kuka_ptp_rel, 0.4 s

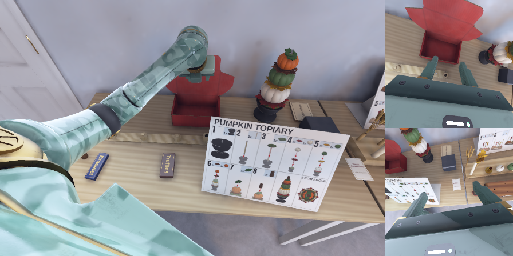R joints 89 61 -76 84 -104 72 -34, 598 -346 1209, 53 36 -76, 57 -82 0, 110. L joints 43 33 -26 102 62 -120 -85, 573 324 1100, 55 22 -81, 48 -87 8, 52. Torso joints 443. Base. Head 33 50. Camera 100 42 1476, 54 35 -77, 54 -84 0

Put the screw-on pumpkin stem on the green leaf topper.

R: PTP_REL {A1 0.01, A2 0.01, A3 0.00, A4 0.06, A5 -0.03, A6 0.01, A7 0.05}
R: GRIP(109.6)
L: PTP_REL {A1 -13.09, A2 8.55, A3 8.86, A4 7.57, A5 6.46, A6 -0.25, A7 5.58}
